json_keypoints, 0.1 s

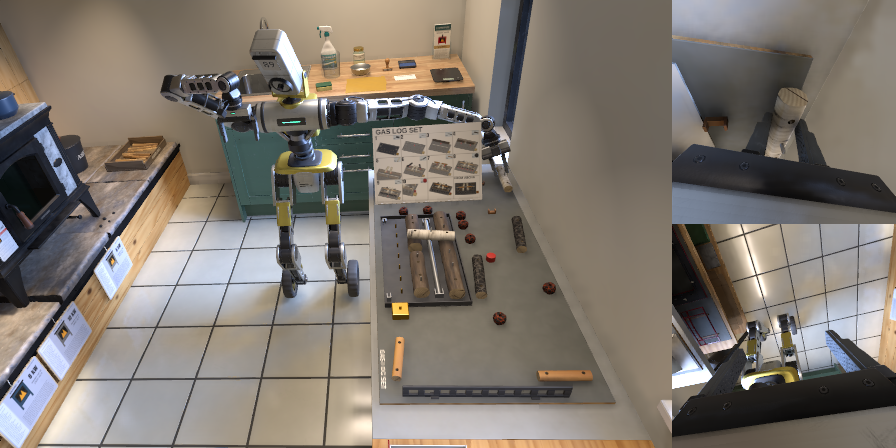R 303 -157 337, 0 0 -100, 0 -100 0, 110. L 155 849 50, 36 30 -88, -1 95 32, 33. Base. Camera 1791 351 1037, -80 -10 -60, -6 99 -9
{"right": {"points": [303.3, -156.9, 457.4, 303.3, -91.9, 337.4, 303.3, -221.9, 337.4]}, "left": {"points": [110.8, 812.3, 155.9, 154.3, 873.7, 58.7, 154.8, 823.6, 41.7]}, "base": [0.0, 0.0, 0.000]}

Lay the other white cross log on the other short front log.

{"right": {"points": [303.2, -157.3, 457.4, 303.2, -92.3, 337.4, 303.2, -222.3, 337.4]}, "left": {"points": [110.7, 812.0, 202.0, 154.7, 858.1, 99.8, 154.9, 838.9, 93.2]}, "base": [0.1, 0.0, 0.000]}
